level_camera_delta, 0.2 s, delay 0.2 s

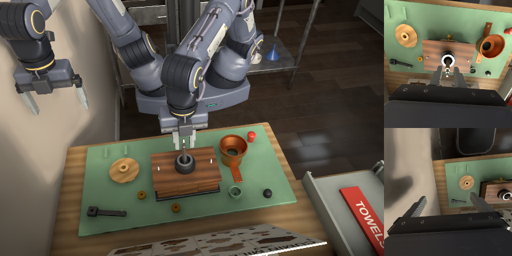R -332 482 517, 0 100 0, 99 0 17, 110. L -23 568 468, 0 100 0, 99 0 16, 28. Base. Camera 758, 0 74 68, 100 0 0

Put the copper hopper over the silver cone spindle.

L500462500500500500500 B500500500
